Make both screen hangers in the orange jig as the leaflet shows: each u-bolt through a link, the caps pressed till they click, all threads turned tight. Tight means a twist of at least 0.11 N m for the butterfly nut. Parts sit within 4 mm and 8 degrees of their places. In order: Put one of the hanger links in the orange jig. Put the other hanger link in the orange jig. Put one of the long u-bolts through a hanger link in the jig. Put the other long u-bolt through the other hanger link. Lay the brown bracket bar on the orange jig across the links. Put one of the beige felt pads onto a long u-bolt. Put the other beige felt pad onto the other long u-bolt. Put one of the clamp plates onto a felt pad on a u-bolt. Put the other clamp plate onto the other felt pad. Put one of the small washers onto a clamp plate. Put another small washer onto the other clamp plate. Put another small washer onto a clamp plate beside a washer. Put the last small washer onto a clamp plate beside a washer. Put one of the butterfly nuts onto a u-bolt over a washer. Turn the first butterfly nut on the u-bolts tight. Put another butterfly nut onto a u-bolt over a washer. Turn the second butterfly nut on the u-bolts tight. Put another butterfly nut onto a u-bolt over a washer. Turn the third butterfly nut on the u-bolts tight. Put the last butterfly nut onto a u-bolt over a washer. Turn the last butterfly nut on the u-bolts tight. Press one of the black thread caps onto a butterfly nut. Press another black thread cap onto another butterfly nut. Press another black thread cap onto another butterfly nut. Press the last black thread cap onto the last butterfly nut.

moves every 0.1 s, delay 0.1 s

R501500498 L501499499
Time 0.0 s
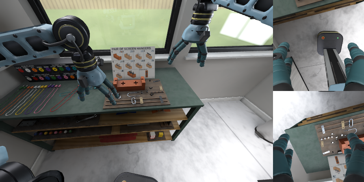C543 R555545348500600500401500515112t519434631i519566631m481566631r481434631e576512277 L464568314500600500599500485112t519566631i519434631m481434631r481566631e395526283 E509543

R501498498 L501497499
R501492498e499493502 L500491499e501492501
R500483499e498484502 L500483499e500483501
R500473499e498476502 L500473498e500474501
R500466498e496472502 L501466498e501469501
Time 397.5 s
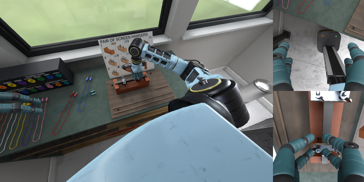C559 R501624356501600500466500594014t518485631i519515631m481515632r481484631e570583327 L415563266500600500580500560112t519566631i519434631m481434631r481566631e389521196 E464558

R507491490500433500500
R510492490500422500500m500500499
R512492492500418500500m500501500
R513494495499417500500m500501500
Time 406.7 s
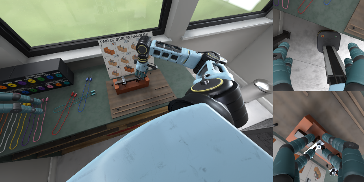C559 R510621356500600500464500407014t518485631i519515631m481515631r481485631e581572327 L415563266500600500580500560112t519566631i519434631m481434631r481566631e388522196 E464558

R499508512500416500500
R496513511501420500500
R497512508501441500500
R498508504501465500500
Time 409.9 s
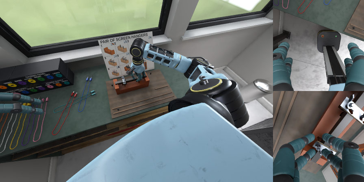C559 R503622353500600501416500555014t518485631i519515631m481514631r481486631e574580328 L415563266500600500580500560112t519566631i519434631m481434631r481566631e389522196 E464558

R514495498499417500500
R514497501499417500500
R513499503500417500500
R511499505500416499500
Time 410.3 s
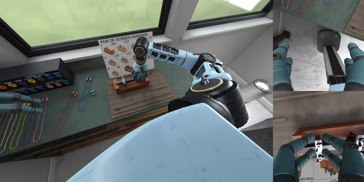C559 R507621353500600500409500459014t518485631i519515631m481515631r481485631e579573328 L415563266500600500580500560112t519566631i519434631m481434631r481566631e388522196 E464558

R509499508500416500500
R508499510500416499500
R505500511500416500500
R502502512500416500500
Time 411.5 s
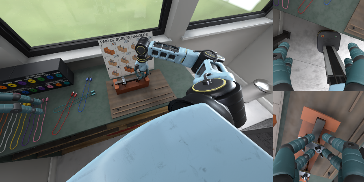C559 R509625360500600500565500424014t518485631i519515631m481515631r481485631e579571329 L415563266500600500580500559112t519566631i519434631m481434631r481566631e388522196 E464558

R502500495500525500500
R504501492500549500500
R505500488500570500500
R503500487500579500500
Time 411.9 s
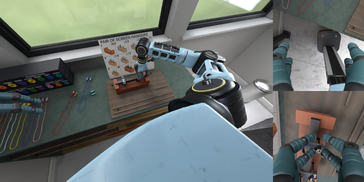C559 R510625359500600500532500405014t518485631i519515631m481515631r481485631e580571328 L415563266500600500580500560112t519566631i519434631m481434631r481566631e389522196 E464558

R500499486500582500500
R497499486500583500500r500501500
R494499487500584500500e498505500
R492500489500584500500m500499501e495508500
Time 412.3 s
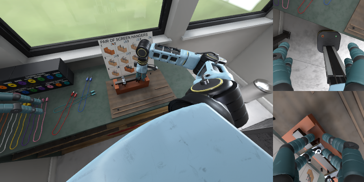C559 R509625355500600500448500415014t518485631i519515631m481516631r481484631e581573327 L415563266500600500580500560112t519566631i519434631m481434631r481566631e388522196 E464558

R490500491500584500500e492510501
R489499494500584500500
R488500496500584500500m500499500
R487500500500584500500
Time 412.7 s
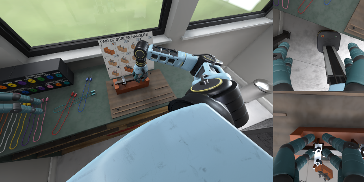C559 R507625353500600500403500477014t518485631i519515631m481515632r481484631e579575327 L415563266500600500580500559112t519566631i519434631m481434631r481566631e389521196 E464558

R488500502501584500500r500501500
R489499505501584500500m500499499
R490499507501584500500r500502500
R492499508501580501500
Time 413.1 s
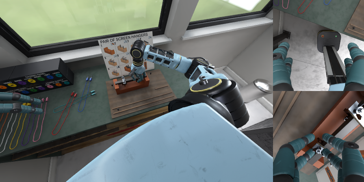C559 R503625354501600500421501561014t518485631i519515631m481515632r481484631e574580327 L415563266500600500580500559112t519566631i519434631m481434631r481566631e389521196 E464558

R495497506500559501500
R498495503500530500500
R501493497500490500500m500498499
R504492493501456500500
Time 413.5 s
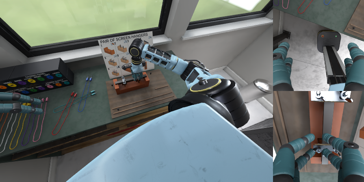C559 R501624356500600499466501594014t518485631i519515631m481516631r481485631e570583327 L415563266500600500580500560112t519566631i519434631m481434631r481566631e389521196 E464558

R507491490501433500500
R509492490500422500500m500499500r500499500
R511493492500418500500m500501501r500499500
R513494495499417500500
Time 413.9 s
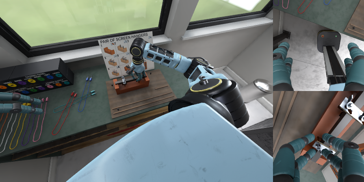C559 R503622353500600501416500555014t518485631i519515631m481514631r481486631e573580328 L415563266500600500580500560112t519566631i519434631m481434631r481566631e389521196 E464558

R514495498499417500500
R514497500499417500500
R513499503500416500500
R511499506500416500500
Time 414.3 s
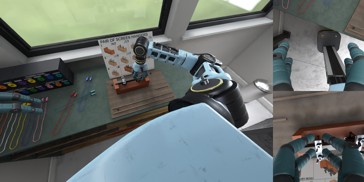C559 R507621353500600500409500459014t518485631i519515631m481515631r481485631e579574328 L415563266500600500580500560112t519566631i519434631m481434631r481566631e389522196 E464558

R509500508500416500500
R507499510500417500500
R505500511500417500500
R502502512501416500500
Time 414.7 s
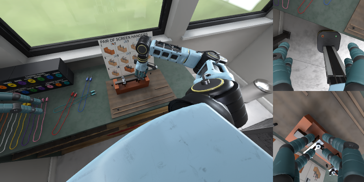C559 R510621356500600499475499403014t518485631i519515631m481515632r481485631e581571328 L415563266500600500580500560112t519566631i519434631m481434631r481566631e389521196 E464558

R499508512501416500500
R497513511501420500500
R497512508501441500500
R498507504500465500500
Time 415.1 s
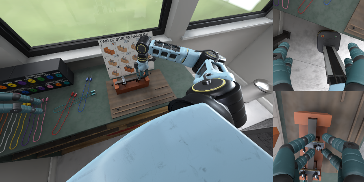C559 R509624360500600500555500416014t518485631i519515631m481515632r481485631e579571329 L415563266500600500580500559112t519566631i519434631m481434631r481566631e389521196 E464558

hold
hold
hold
hold
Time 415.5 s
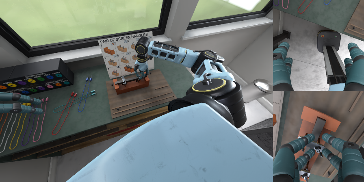C559 R509625360500600499566499425014t518485631i519515631m481515632r481485631e579571329 L415563266500600500580500559112t519566631i519434631m481434631r481566631e389521196 E464558

R503500495501525500500t500501500i500499500m500498500r500501500
R504500491501550500500t500504499i500493498m500492498r500507498
R505499488501571500500t500501500i500499500m500498500r500501500
R503499487501579500500t500504498i500493497m500493497r500507497
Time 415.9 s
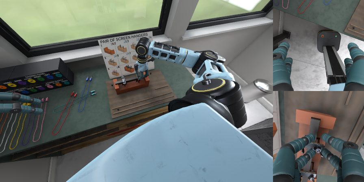C559 R509625359500600500542500409009t518487631i519512631m481513631r481487631e579571328 L415563266500600500580500560112t519566631i519434631m481434631r481566631e389521196 E464558

R500499486500582500500t500499501i500501501m500501500r500500501
R497499486500583501500e501503498
R494499487500584501500
R492499489500584501500
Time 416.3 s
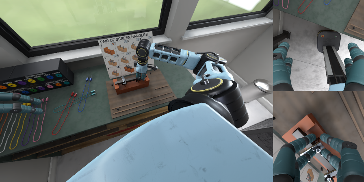C559 R509625355500600501448501415009t518487631i519512631m481514631r481486632e581572327 L415563266500600500580500560112t519566631i519434631m481434631r481566631e389521196 E464558

R490500491500584501500i500501500
R489500493500584500500r500501499
R488499496500584501500
R487499499500584501500m500499500
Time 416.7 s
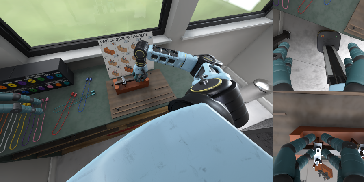C559 R506625353500600501401500488010t518486632i519513631m481514631r481487632e578577327 L415563266500600500580500560112t519566631i519434631m481434631r481566631e389522196 E464558

R488499502500584501500r500501499
R489499505500584501500
R490499507500584501500m500498499
R492499508500580501500
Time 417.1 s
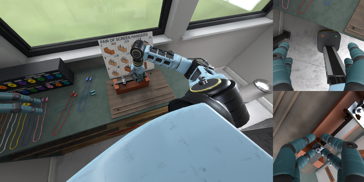C559 R502625354500600500428500570010t518486632i519513631m481514632r481486631e573582327 L415563266500600500580500560112t519566631i519434631m481434631r481566631e389522196 E464558

R495498506500559500500
R498497503500530500500
R502495497501490500500m500498499
R504493492501456500500t500498499i500502500m500500499r500500499
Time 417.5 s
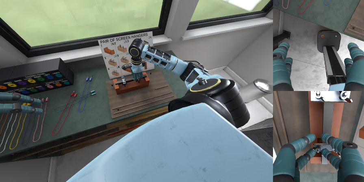C559 R501624355500600500466500594010t518486632i519513631m481514631r481486631e570584326 L415563266500600500580500560112t519566631i519434631m481434631r481566631e389522196 E464558

R507492490500433500500r500499499
R510492491500422499500t500499500m500502500r500498500
R512493493500418499500
R513493495500417499500
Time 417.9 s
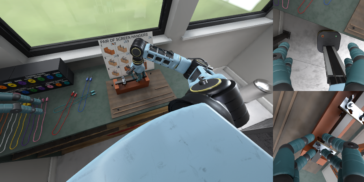C559 R503622353500600501411500545014t518485631i519515631m481514630r481485630e575579327 L415563266500600500580500560112t519566631i519434631m481434631r481566631e389522196 E464558

R513495497500417499500
R513497500499417499500
R513499503499417499500
R512499506499416500500
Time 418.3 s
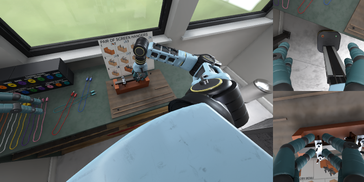C559 R507621353500600501409501459014t518485631i519515631m481515631r481485631e579574327 L415563266500600500580500560112t519566631i519434631m481434631r481566631e388522196 E464558

R510499508500416500500
R507500510500416500500
R505500511500416499500
R502502512500416499500
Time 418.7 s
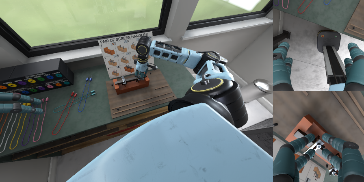C559 R510621356500600500475500403014t518485631i519515631m481515631r481485631e581571328 L415563266500600500580500560112t519566631i519434631m481434631r481566631e388522196 E464558

R499508512500416500500
R497512511501421500500
R497512507501441500500
R498507504
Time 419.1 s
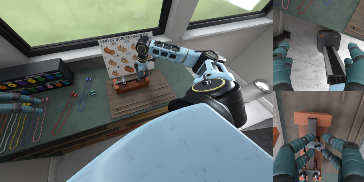C559 R509624360500600500555500416014t518485631i519515631m481515631r481485631e579571328 L415563266500600500580500559112t519566631i519434631m481434631r481566631e389522196 E464558

hold
hold
hold
hold
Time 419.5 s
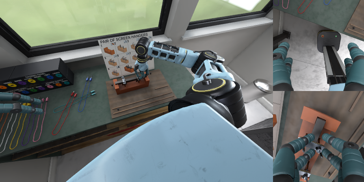C559 R509625360500600501565500424014t518485631i519515631m481515631r481485631e579572329 L415563266500600500580500559112t519566631i519434631m481434631r481566631e389522196 E464558

R502499495500522500500t500501499i500499499
R504499492499544500500t500505499i500494498m500495499r500505499
R505499489499563500500t500502500i500498500m500498501r500502501
R504500487500571500500t500504498i500494498m500494498r500506498
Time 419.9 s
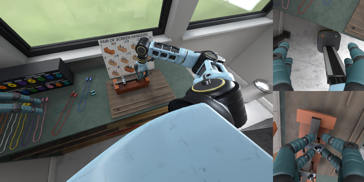C559 R509625359500600500544500410009t518488631i519512630m481513630r481487630e579572328 L415563266500600500580500560112t519566631i519434631m481434631r481566631e389522196 E464558

R501500487500574500500t500499501i500501501m500500501r500500501
R499500487500575500500t500499500
R496499488500576500500m500501501e499504499
R494500489500576500500t500499500
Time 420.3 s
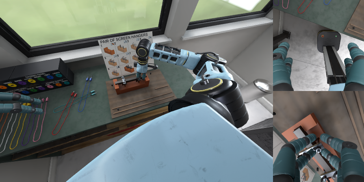C559 R510625355500600500468500405008t518488631i519512631m481513631r481487631e581572327 L415563266500600500580500560112t519566631i519434631m481434631r481566631e388522196 E464558

R492500490500576500500
R491500492500576500500
R489500494500576500500
R489500497500576500500
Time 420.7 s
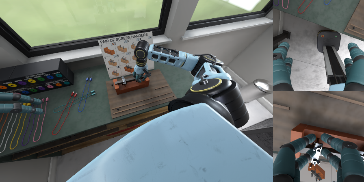C559 R507625353500600500405501467009t518487631i519512631m481514632r481486632e579576327 L415563266500600500580500559112t519566631i519434631m481434631r481566631e388522196 E464558

R488500499500575501500r500501499
R489500501500575501500m500499499
R490499504500576500500
R491499505500573500500
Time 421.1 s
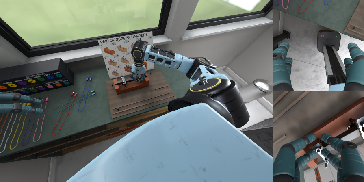C559 R503625353500600500411500546009t518487631i519512631m481513631r481486631e574580327 L415563266500600500580500560112t519566631i519434631m481434631r481566631e389522196 E464558

R493499505500559500500
R495500503501543500500
R497500502501530500500
R498500502501523500500r500502499
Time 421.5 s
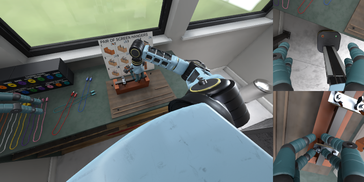C559 R501625354500600500448500586009t518487631i519512631m481514631r481486631e571584326 L415563266500600500580500560112t519566631i519434631m481434631r481566631e389522196 E464558

R499499502500520500500
R500499502500519500500m500498499
R499499502500519500500m500497500r500502500
R499499502500520500500
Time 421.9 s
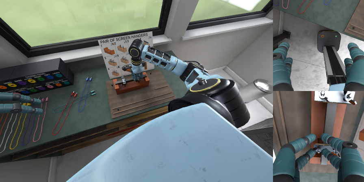C559 R501625355500600500465500594009t518487631i519512631m481514631r481486631e570585326 L415563266500600500580500560112t519566631i519434631m481434631r481566631e389522196 E464558

R499499502500520500500
R500500502501519500500r500503499e500497502
R500500502501516500500m500496499r500504499
R500500501501512500500e502493504
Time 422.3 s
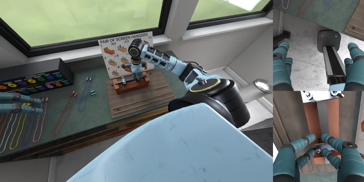C559 R501625356500600500487500599009t518487631i519512631m481514632r481486632e569585327 L415563266500600500580500559112t519566631i519434631m481434631r481566631e388522196 E464558

R500500500500509500500m500496498
R500499500500508501500
R500500499500498500500m500495498r500505498e498502499
hold
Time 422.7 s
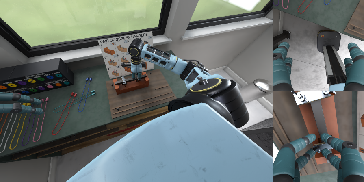C559 R501625357500600500495500600009t518487631i519512631m481514631r481486632e570584327 L415563266500600500580500560112t519566631i519434631m481434631r481566631e388522196 E464558

hold
Rm500495498
Rr500505498
R501499500500502500500
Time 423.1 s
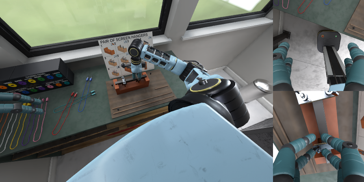C559 R501625357501600500490500600009t518487631i519512631m481514631r481486631e569584327 L415563266500600500580500560112t519566631i519434631m481434631r481566631e388522196 E464558

R501499500500505501500m500495498
R501499500500507501500
Rm500494498r500506498
hold
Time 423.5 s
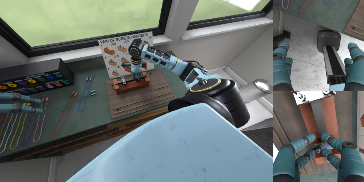C559 R501625357500600500494500600009t518487631i519512631m481514631r481486631e570584327 L415563266500600500580500560112t519566631i519434631m481434631r481566631e389522196 E464558

hold
hold
R501499498500494500500r500507498
R501499497500487500500m500493498
R501499496500479500500
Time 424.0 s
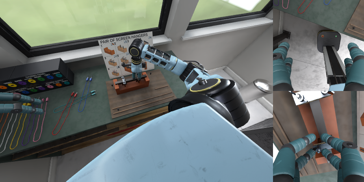C559 R501625357500600500493500600009t518487631i519512631m481514631r481486631e570584327 L415563266500600500580500560112t519566631i519434631m481434631r481566631e389522196 E464558

R501498495500475500500
R501492495500473500500
R502485495500474500500
R503476496501477500500r500504499e503485507
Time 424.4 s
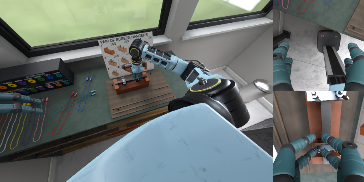C559 R501624355500600500468500595009t518487631i519512631m481511631r481489630e571583327 L415563266500600500580500560112t519566631i519434631m481434631r481566631e389522196 E464558

R506471500500480500500t500496500i500505500m500503500r500497500e505480509
R516475513500486500500m500508501r500492501e511477507
R529483529i500504500
R541491543500496500500m500506501r500494501
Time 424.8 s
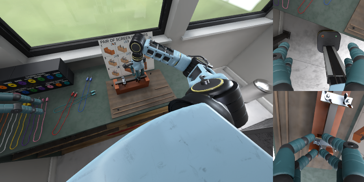C559 R503617356500600500450500587014t518485631i519515631m481511630r481489630e573578329 L415563266500600500580500560112t519566631i519434631m481434631r481566631e389522196 E464558

R548496551
R551502554
R551509554501499499500
R547524550
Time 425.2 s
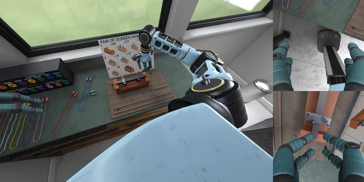C559 R517615372499600500447500585017t518483631i519517631m481516631r481484631e580571328 L415563266500600500580500560112t519566631i519434631m481434631r481566631e388522196 E464558

R542539545
R537551539
R532556533
R526550526501499500500
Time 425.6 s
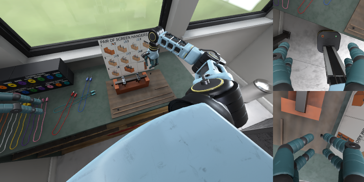C559 R530627387500600499446500584018t518483631i519517631m481516631r481483631e579573328 L415563266500600500580500560112t519566631i519434631m481434631r481566631e388522196 E464558

R520540519
R512525511
R506513504501500499500
hold
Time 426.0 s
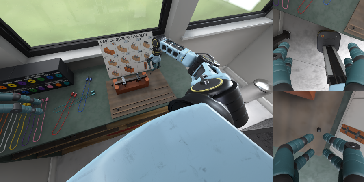C559 R536639393500600500445500584018t518483631i519517631m481516631r481483631e576576328 L415563266500600500580500560112t519566631i519434631m481434631r481566631e388522195 E464558

hold
R500500499
R500500499
hold
R500501499
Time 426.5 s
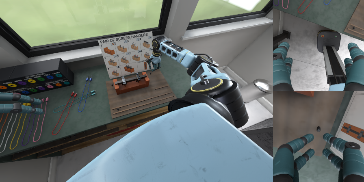C559 R536640393500600500446500584018t518483631i519517631m481516631r481483631e576576328 L415563266500600500580500560112t519566631i519434631m481434631r481566631e388522196 E464558

R500508499
R500517499
R499525499
R499528498
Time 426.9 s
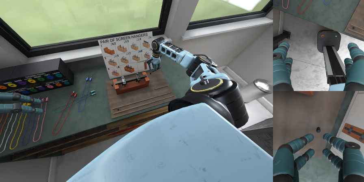C559 R536643394500600500446500584018t518483631i519517631m481516631r481483631e575577328 L415563266500600500580500559112t519566631i519434631m481434631r481566631e388522196 E464558

R499524498
R500518498
R500510499501500501500
hold
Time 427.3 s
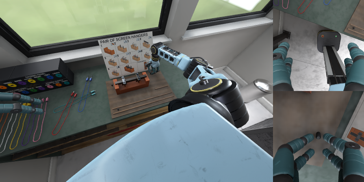C559 R536651393500600500446500584018t518483631i519517631m481516631r481483631e573580327 L415563266500600500580500560112t519566631i519434631m481434631r481566631e388522196 E464558

hold
R500500499500500500500
hold
Rt500504500i500495500m500496500r500505500
hold
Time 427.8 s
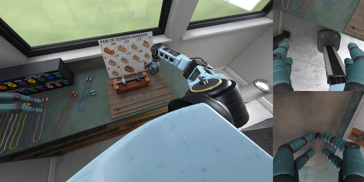C559 R536651394500600500446500584018t518483631i519517631m481516631r481483631e573581327 L415563266500600500580500560112t519566631i519434631m481434631r481566631e388522196 E464558

Rt500504500i500495500m500496500
Rt500504500i500495500m500495500r500505500
Rt500504500i500495500r500505500
Rt500499500i500499500m500496500
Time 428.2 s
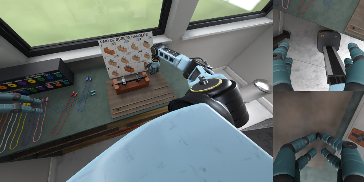C559 R536651393500600500446500584008t518488631i519512631m481512631r481489631e573581327 L415563266500600500580500560112t519566631i519434631m481434631r481566631e388522196 E464558

Rt500499500m500495500r500505500
Ri500500499r500505500
Rm500495500
Rt500505498i500492497m500495497r500506497
